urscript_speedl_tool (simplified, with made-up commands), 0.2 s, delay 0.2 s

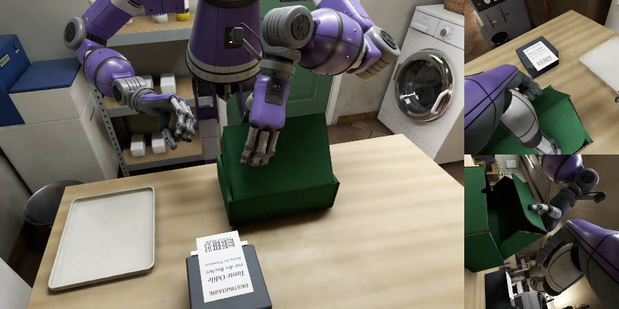R -123 370 494, 26 43 -87, 82 -57 -4, 23, tips 15 28 124, 21 65 125, 4 66 125, -12 67 122. L 20 355 469, -31 93 21, -1 -22 98, 86, tips 15 4 124, 21 -97 125, 4 -97 126, -12 -97 122. Base. Camera 519, -2 64 77, 100 2 0

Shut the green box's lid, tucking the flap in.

right: speedl(in_tool([-0.093, 0.052, 0.056, 0.34, 0.46, 0.68]), a=5)
right: rq_move(194)
right: set_thumb([0.000, 0.000, 0.000])
right: set_index([0.000, 0.000, 0.000])
right: set_middle([0.000, 0.000, 0.000])
right: set_ring([0.000, 0.000, 0.000])
left: speedl(in_tool([-0.011, -0.015, 0.028, 0.03, -0.01, 0.00]), a=5)
left: rq_move(67)
left: set_thumb([0.002, -0.005, 0.001])
left: set_index([0.000, 0.000, 0.000])
left: set_middle([0.000, 0.000, 0.000])
left: set_ring([0.000, 0.000, 0.000])
set_base([0.000, 0.000, 0.00])
